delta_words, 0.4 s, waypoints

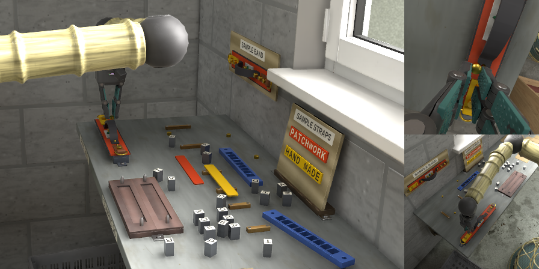R -250 544 1805, 1 100 0, -96 0 -28, 13. Camera 612, 1 32 95, 100 -4 0

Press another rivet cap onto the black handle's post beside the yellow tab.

R left 16 down 4 away 3 tipaway 0 close 12
